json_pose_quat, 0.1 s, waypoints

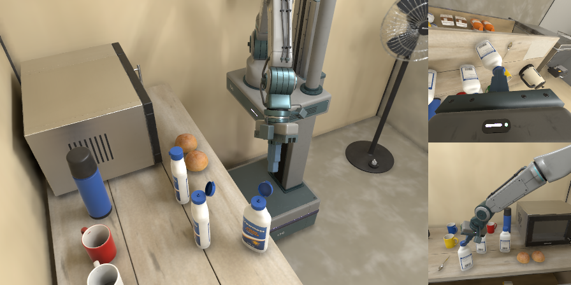R 356 545 266, 29 47 -83, -28 87 40, 0. Camera 743 1064 925, -29 -69 -67, -91 41 -3
{"arm": {"position": [0.356, 0.545, 0.266], "rotation": [0.180, -0.106, 0.951, 0.230], "gripper": 0.000}}

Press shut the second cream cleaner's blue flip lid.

{"arm": {"position": [0.358, 0.547, 0.236], "rotation": [0.183, -0.111, 0.949, 0.230]}}
